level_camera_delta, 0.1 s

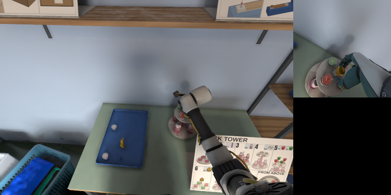R 241 605 547, 1 100 0, 21 0 98, 38, tips 15 20 124, 24 73 125, 6 74 125, -10 40 66, -21 39 60. Base. Head -20 43. Camera 802, 0 69 72, 100 0 0

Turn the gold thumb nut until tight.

R500500501500449501501t500499500m500499500r500500500l500500500 B500500500
